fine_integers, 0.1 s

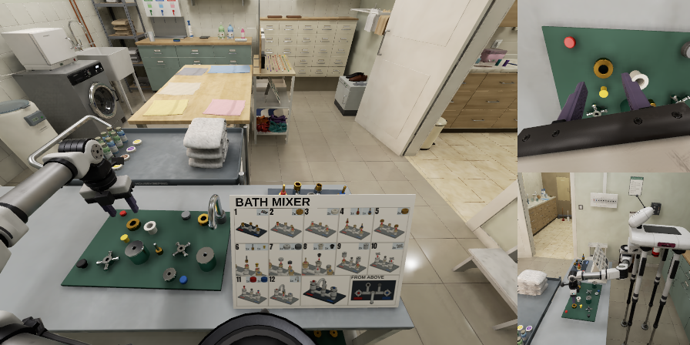R 648 421 956, 1 0 -100, 23 -97 0, 54. Base. Camera 254 0 1461, 75 0 -66, 0 -100 0
64803,42117,95638,31185,3688,116,5374,0,0,0

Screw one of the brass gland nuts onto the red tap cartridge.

64803,42116,94339,31189,3682,120,5374,7,5,-4
